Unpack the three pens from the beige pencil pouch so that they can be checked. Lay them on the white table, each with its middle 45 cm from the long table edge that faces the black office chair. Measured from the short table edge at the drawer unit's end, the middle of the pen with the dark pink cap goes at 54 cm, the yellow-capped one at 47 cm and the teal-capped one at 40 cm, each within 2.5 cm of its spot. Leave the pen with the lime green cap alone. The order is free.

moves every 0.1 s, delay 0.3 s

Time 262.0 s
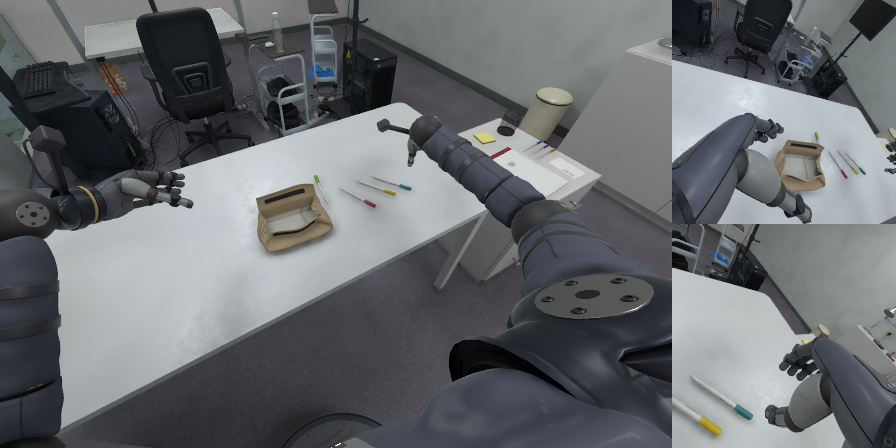C550 R559631430504597523534477591050t515514625i521579625m504580625r487579622l472581609e586590324 L427594352580548535551476417096t515512623i521394624m504394625r487393622l472396602e408611247

done
